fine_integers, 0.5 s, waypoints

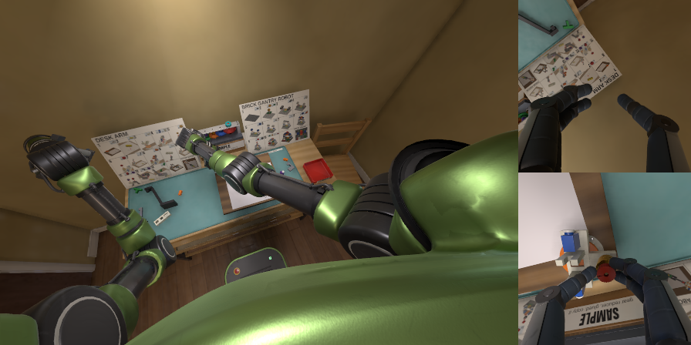R 631 31 114, 0 -1 -100, 19 98 0, 20, tips 0 -20 144, 12 15 146, -12 20 147. L 635 445 421, 63 21 -75, 40 74 54, 36, tips 0 27 145, 12 -26 146, -12 -26 146. Base. Camera 99 -18 891, 47 -17 -87, -33 -94 0
63081,3137,11429,2995,31251,-79,1980,0,-1973,14437,1151,1478,14580,-1152,1955,14691,63462,44528,42100,7795,23770,5628,3617,0,2719,14536,1151,-2590,14630,-1152,-2627,14648,0,0,0

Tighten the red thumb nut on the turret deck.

63021,3033,11583,-13725,28316,66,2574,0,-2245,14544,1151,2046,14579,-1152,2255,14599,63389,44493,42151,7825,23769,5644,3628,0,2636,14532,1151,-2634,14625,-1151,-2637,14642,19,-21,-2
